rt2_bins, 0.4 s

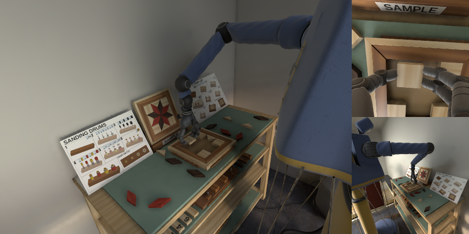R 662 -167 61, 0 0 -100, -25 -97 0, 53, tips 0 -40 166, 15 36 163, -15 36 163. Camera 132 752 773, 49 -74 -46, -86 -51 -10

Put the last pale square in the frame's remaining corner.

0 128 128 125 128 128 129 191 128 128 128 128 128 128 128 128 128
